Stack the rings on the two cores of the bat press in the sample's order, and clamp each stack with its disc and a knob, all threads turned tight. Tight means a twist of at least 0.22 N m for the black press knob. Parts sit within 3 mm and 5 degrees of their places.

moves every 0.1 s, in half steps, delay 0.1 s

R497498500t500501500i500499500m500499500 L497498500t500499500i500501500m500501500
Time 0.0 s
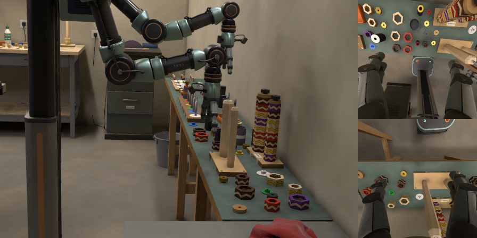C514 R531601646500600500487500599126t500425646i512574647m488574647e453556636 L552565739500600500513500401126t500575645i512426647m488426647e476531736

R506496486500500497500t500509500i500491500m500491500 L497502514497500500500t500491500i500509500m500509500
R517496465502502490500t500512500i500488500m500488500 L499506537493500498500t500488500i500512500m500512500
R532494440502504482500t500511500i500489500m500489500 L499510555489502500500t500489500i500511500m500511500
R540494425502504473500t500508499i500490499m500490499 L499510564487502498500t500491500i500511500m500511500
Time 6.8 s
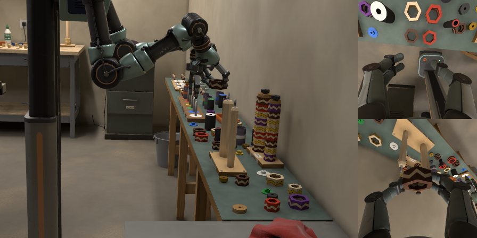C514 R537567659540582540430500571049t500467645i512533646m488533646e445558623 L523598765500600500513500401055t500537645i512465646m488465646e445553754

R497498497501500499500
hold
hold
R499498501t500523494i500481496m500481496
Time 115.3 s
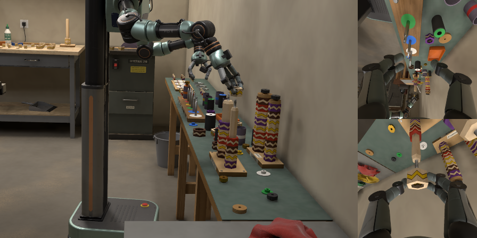C514 R553572657552582476542500591034t500474645i512526646m488525646e456527716 L535600894504582443600500507055t500537645i512465646m488465646e457570942

R500556503503500503500
R500550500
R499546501
R497550503
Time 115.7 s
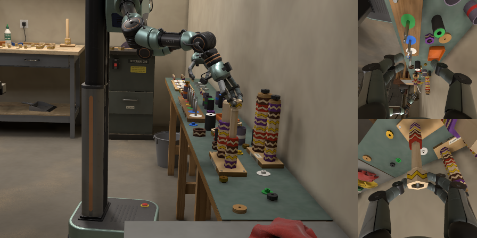C514 R553584657550583477542499591034t500474645i512526646m488525646e460532719 L535600894504582443600500507055t500537645i512465646m488465646e457570942

R497568503
R497586503
R498584504
R499570501
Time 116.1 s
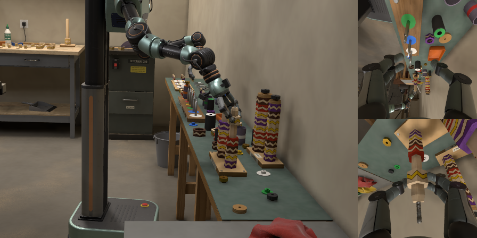C514 R553600657550583477542499591034t500474645i512526646m488525646e464537723 L535600894504582443600500507055t500537645i512465646m488465646e456570943

R499550501
R497534503
R497516503
hold
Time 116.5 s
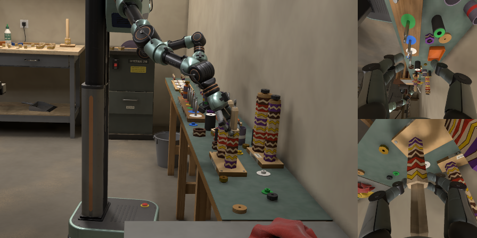C514 R553610657551583477542499591034t500474645i512526646m488525646e471539727 L535600894504582443600500507055t500537645i512465646m488465646e456570942

hold
hold
R499502501t500516495i500486496m500486496
Rt500506499i500495499m500495499
Rt500499500i500501500m500501500
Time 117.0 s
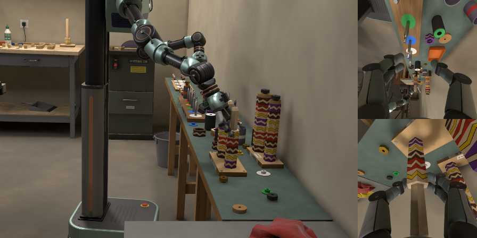C514 R553610657551583477542499591034t500474645i512526646m488526646e472539727 L535600894504582443600500507055t500537645i512465646m488465646e457570942

R496496501t500498500i500502500m500502500
R481484506t500497500i500503500m500503500
R463470516501498501500t500496500i500504500m500504500
R439460529503488503500t500488500i500512500m500512500
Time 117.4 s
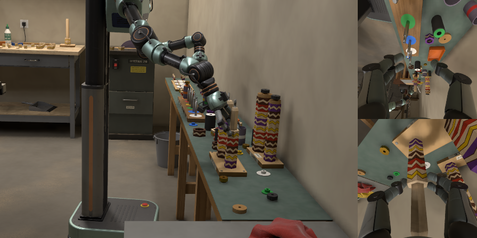C514 R552609658550583477543499591039t500471645i512528646m488528646e469540726 L535600894504582443600500507055t500537645i512465646m488465646e457570942

R428458543504478504500t500485500i500514500m500515500
R431472555505468506500i500512500
R442492567507462507500i500507500m500507500
R459508579507460507500
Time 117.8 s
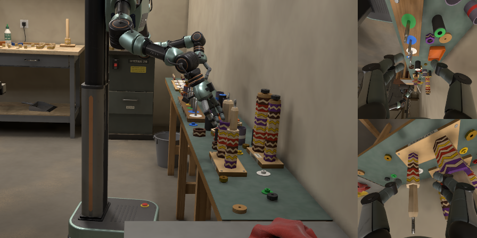C514 R539603665550585485530499595065t500458645i512540646m488541647e446533718 L535599894504582443600500507055t500537645i512465646m488465646e456570943

R474516584505462509500
R484520594504460507500
R493522602504460507500
R503522609504462504500
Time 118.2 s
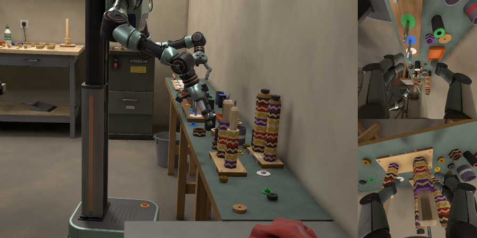C514 R533607686546589504499496600070t500456645i512543646m488543647e439527715 L535600894504582443600500507055t500537645i512465646m488465646e457570942

R513520608503464503500
R518520611501466504500
R521518611501468504500
R523518610500472503500
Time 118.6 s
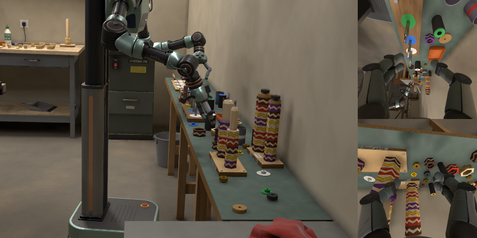C514 R536612709541590516474494596070t500456645i512543646m488543647e439535719 L535600894504582443600500507055t500537645i512465646m488465646e457570942

R524518611499472501500
R524518611499474501500
R523520613499474501500
R521522611499476501500
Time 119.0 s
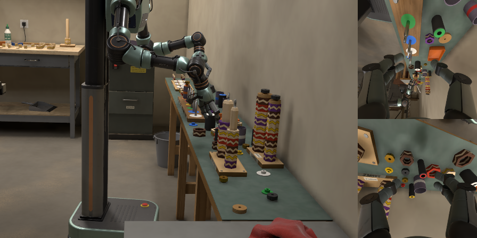C514 R542616732535591523456494590070t500456645i512543646m488543647e443550728 L535600894504582443600500507055t500537645i512465646m488465646e457570942

R521524611497478500500
R521530611497478500500
R519532605496478498500
R516542602496480498500
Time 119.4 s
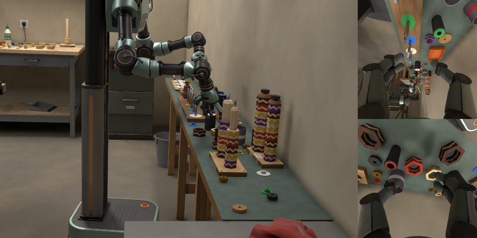C514 R547622754531591527442496581070t500456645i512543646m488543647e449564745 L535600894504582443600500507055t500537645i512465646m488465646e457570942

R513550600494480500500
R513560575494482500500
R511566550496486498500
R506560524
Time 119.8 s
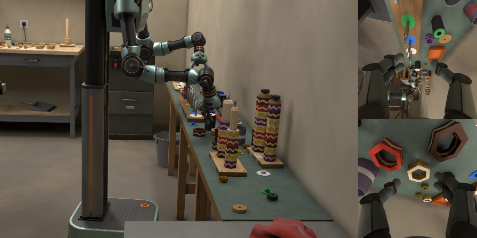C514 R550632771528592527432499574070t500456645i512543646m488543647e455573763 L535600895504582443600500507055t500537645i512465646m488465646e457570942

R504546510499498499500
R501524501
hold
hold
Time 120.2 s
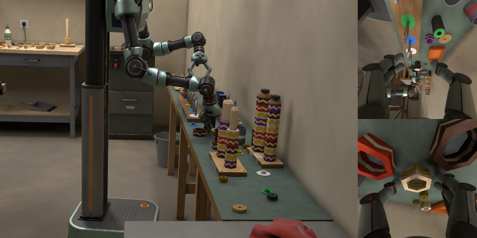C514 R552642775528592527430500571070t500456645i512543646m488543647e457574769 L535600894504582443600500507055t500537645i512465646m488465646e456570943

hold
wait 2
R499500496
hold
hold
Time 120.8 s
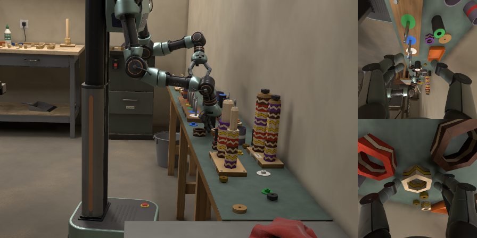C514 R552642774528592527430500571070t500456645i512543646m488543647e458574769 L535600895504582443600500507055t500537645i512465646m488465646e457570943

hold
R499498501t500508500i500492500m500492500
Rt500512500i500488500m500488500
Rt500512500i500488500m500488500
R500498500t500503500i500497500m500497500
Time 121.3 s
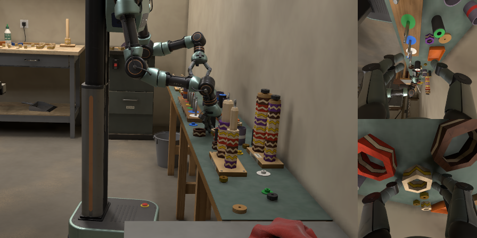C514 R552642774528592527430500571055t500464645i512536647m488536647e458574769 L535600894504582442600500507055t500537645i512465646m488465646e457570943

Rt500511498i500492499m500492499
Rt500522494i500484496m500485496
Rt500528491i500479495m500480495
R499494501t500526492m500480495
R499476501t500527492i500478495m500478495
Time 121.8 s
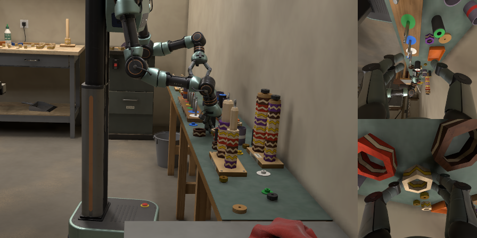C514 R552642774528592527430500571050t500466645i512533646m488533646e458574769 L535600894504582443600500507055t500537645i512465646m488465646e457570942

R496454498500502500500t500526492m500479495
R496426487500510500500t500525492i500479495
R498408474499518501500m500480495
R499408455499524501500t500525493i500480496
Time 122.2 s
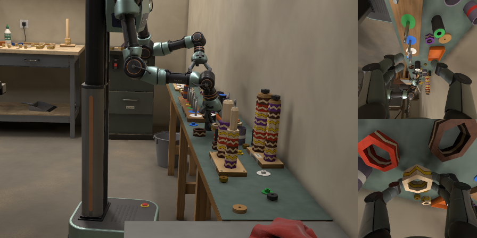C514 R552634773529592526432500573049t500467645i512533646m488533646e456573766 L535600894504582442600500507055t500537645i512465646m488465646e457570943

R502412435499530501500t500524493
R502418422500532500500
R503424418500532500500
R502428417500530500500
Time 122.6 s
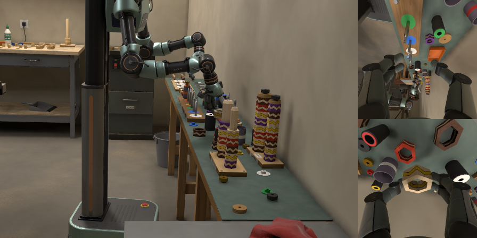C514 R552616761533593519448501586049t500467645i512533647m488533646e454569754 L535600895504582442600500507055t500537645i512465646m488465646e457570943

R503424415499532499500
R503424415499532499500
R503424418500534500500m500481496
R502424419500534500500
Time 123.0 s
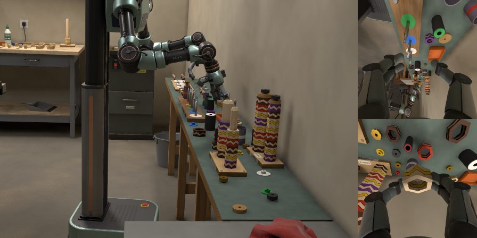C514 R553601744536592511469501595049t500467645i512533647m488533646e453559738 L535600894504582442600500507055t500537645i512465646m488465646e457570943

R502424419500534500500
R502426419499534499500
R500428418499536499500
R496434416500538500500
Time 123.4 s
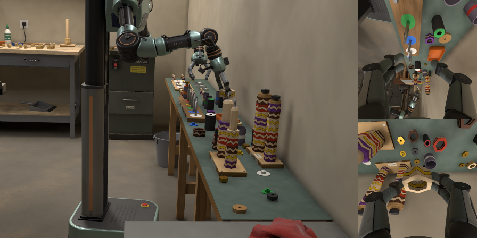C514 R554585726538592501493501600049t500467645i512533647m488533646e453545726 L535600894504582443600500507055t500537645i512465646m488465646e457570943

R493440413500538500500
R492454409499538499500
R492464406500536497500
R489480409500534497500
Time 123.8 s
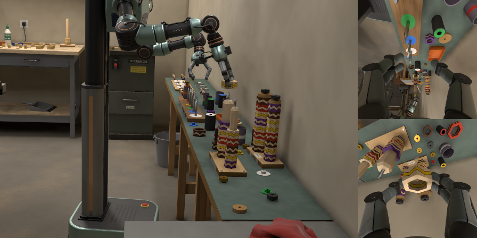C514 R553574708537592491520501598049t500467645i512533647m488533646e453533718 L535600894504582443600500507055t500537645i512465646m488465646e457570943

R486492420501528499500
R488500437500520500500
R490502454500514500500
R495500477
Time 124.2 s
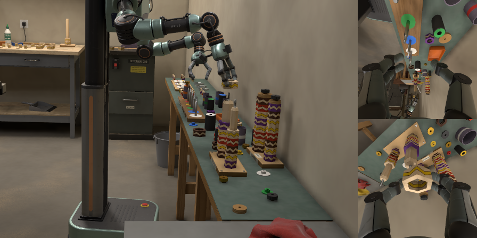C514 R551572690536592485540500592049t500467645i512533647m488533646e453528716 L535600894504582443600500507055t500537645i512465646m488465646e457570943

hold
hold
hold
Rt500523494i500481495
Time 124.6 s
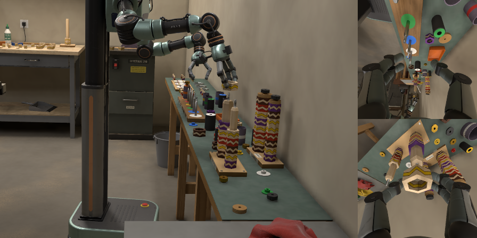C514 R550572687535592484542500591049t500467645i512533647m488533646e453528716 L535600894504582443600500507055t500537645i512465646m488465646e457570943

hold
R496498504
hold
R496496504
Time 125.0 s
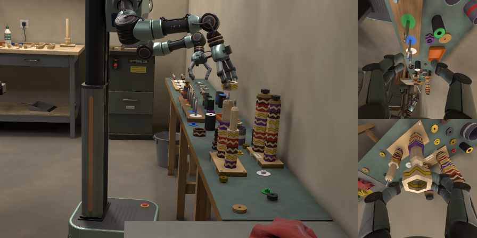C514 R550572687535592483542500591049t500466645i512533646m488533646e453528716 L535600894504582443600500507055t500537645i512465646m488465646e457570942

hold
hold
R499524501500498497500
R499550499
R497560500
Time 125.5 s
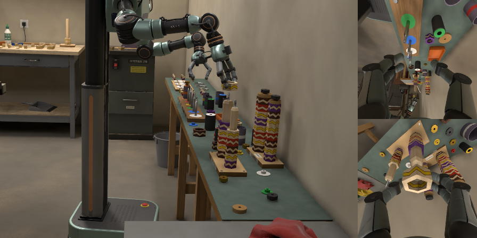C514 R550573687536592484542500591049t500466645i512533646m488533646e452529716 L535600894504582443600500507055t500537645i512465646m488465646e457570942

R499552501
R497554503499500499500
R497560503
R497570503
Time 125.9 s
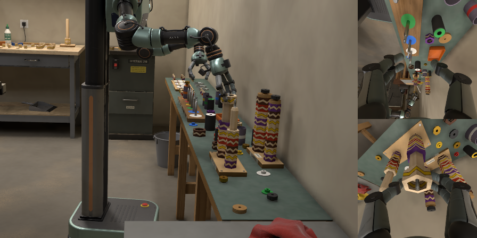C514 R550586687537592484542499591049t500466645i512533646m488533646e452535719 L535600894504582443600500507055t500537645i512465646m488465646e457570942

R499572501
R499560501
R499538501
R499518501
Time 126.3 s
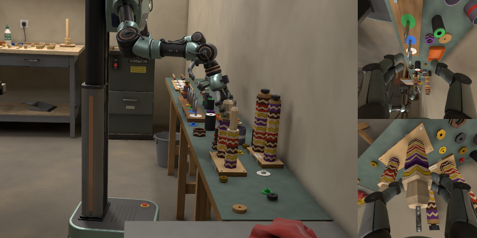C514 R550601687537592484542499591049t500466645i512533646m488533646e454543724 L535600894504582443600500507055t500537645i512465646m488465646e457570942

hold
hold
hold
R499502501t500518496i500486497m500486497
Rt500506499i500495499m500495499
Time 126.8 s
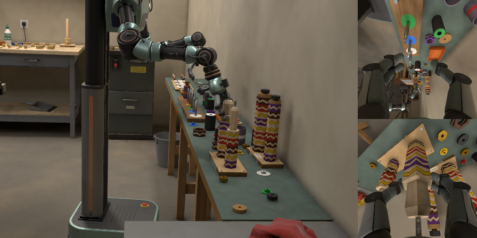C514 R550603687537591483542500591049t500466645i512533646m488533646e454544725 L535600894504582443600500507055t500537645i512465646m488465646e457570942

Rt500499500i500501500m500501500
R496498501t500498500i500502500m500502500
R483486508t500497500i500503500m500503500
R468474513t500496500i500504500m500504500
R459466524t500491500i500509500m500509500
R456468538499502499500t500493500
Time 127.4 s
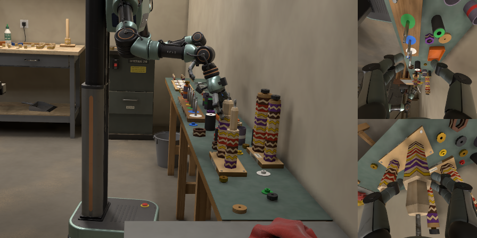C514 R548601688537592483542500591056t500462645i512536646m488536646e450541722 L536600894504582443600500507055t500537645i512465646m488465646e457570942

R466484567499506499500
R480502590500506497500i500502500m500502500
R490520604499506496500
R495530603499504496500
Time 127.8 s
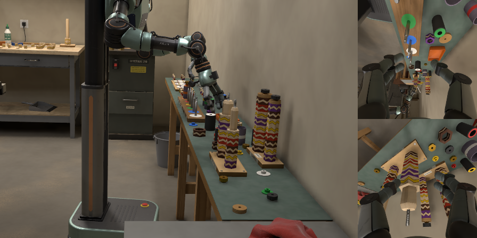C514 R541598701538591481544500590070t500456645i512543646m488543646e441533717 L535600894504582443600500507055t500537645i512465646m488465646e457570942

R498536603499504496500
R499538599497502494500
R500544600497502494500
R502546599496500493500
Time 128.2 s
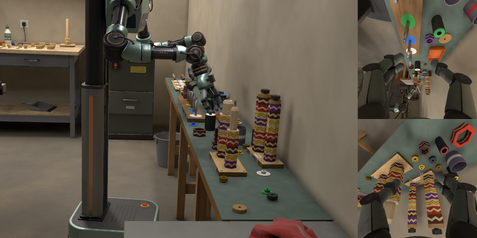C514 R541605722540589479547500588070t500456645i512543646m488543647e439550728 L535600894504582443600500507055t500537645i512465646m488465646e457570942

R508546599496498493500
R510546599496498493500
R516548594495496491500
R519556586493494490500
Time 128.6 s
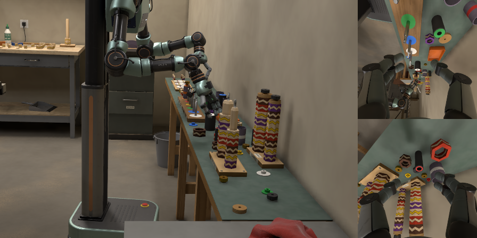C514 R543614739544587477547500588070t500456645i512543646m488543647e438569752 L535600894504582443600500507055t500537645i512465646m488465646e457570942

R523570566496494490500
R525580545497494491500
R525578518497496494500
R520572501499496496500
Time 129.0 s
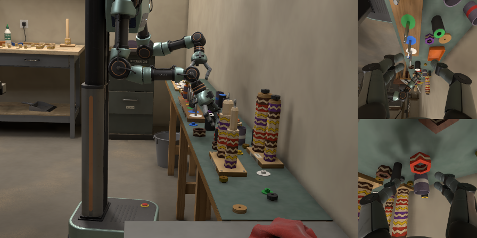C514 R549629756551583476543500590070t500456645i512543646m488543647e440576774 L535600895504582442600500507055t500537645i512465646m488465646e457570942

R516558494
R507538493
R503516497
hold
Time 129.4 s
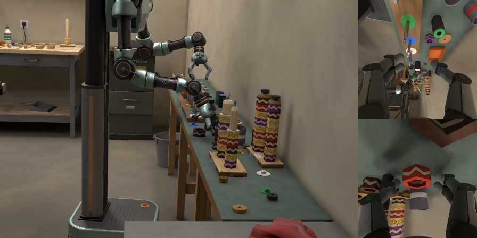C514 R552641756552582476541500591070t500456645i512543646m488543647e444577776 L535600894504582443600500507055t500537645i512465646m488465646e457570942

R497498500
hold
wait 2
R499500499
R499500496
